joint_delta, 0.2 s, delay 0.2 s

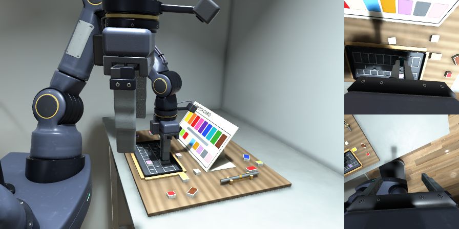R joints -37 -2 -14 97 -19 93 23, 340 -200 288, 0 0 -100, 0 -100 0, 110. L joints -9 21 0 119 -28 46 48, 380 183 44, 0 0 -100, 33 -94 0, 10. Torso joints 430. Base. Camera 385 -518 406, 2 95 -31, 100 -1 4

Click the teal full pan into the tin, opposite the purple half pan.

L502510496503495487502500 B500500500
